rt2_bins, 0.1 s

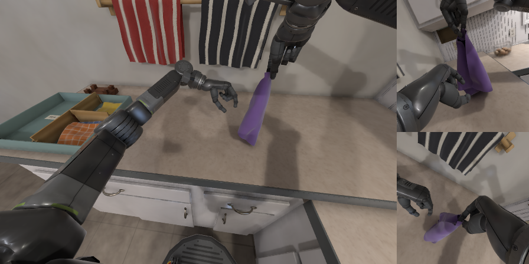R 522 -143 277, 0 0 -100, 97 -24 0, 0, tips 4 47 121, 17 50 124, 7 45 63, -10 43 56, -22 42 51. L 553 -47 136, -30 -51 -81, -21 86 -46, 17, tips 15 -25 124, 16 -69 125, 6 -44 74, -10 -40 66, -21 -39 59. Base. Head 8 42. Camera 94 11 430, 71 10 -69, 14 -99 -1

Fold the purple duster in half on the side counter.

0 128 128 128 128 128 128 255 128 128 128 128 128 128 128 128 128 128 128 128 128 128 128 128 125 128 126 125 122 210 128 128 128 128 128 128 128 128 128 128 128 128 128 128 128 128 128 128 128 128
